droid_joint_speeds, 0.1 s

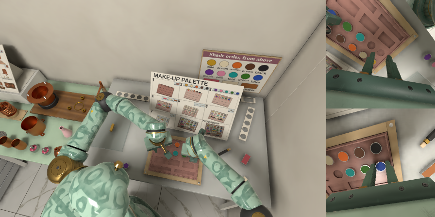R joints 118 31 -100 108 -113 95 -158, 504 -94 32, 10 5 -99, 44 -90 -1, 24. L joints 110 21 -80 112 -123 123 -74, 423 40 84, 0 0 -100, -82 57 0, 29. Torso joints 208. Base. Camera 228 -190 935, 38 35 -86, 62 -78 -5

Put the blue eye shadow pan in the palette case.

[-0.01, 0.00, 0.00, 0.00, 0.00, 0.00, 0.00, 0.69, 0.00, 0.00, 0.00, 0.00, 0.00, 0.00, 0.00, 0.73, 0.000, 0.000, 0.000, 0.00]
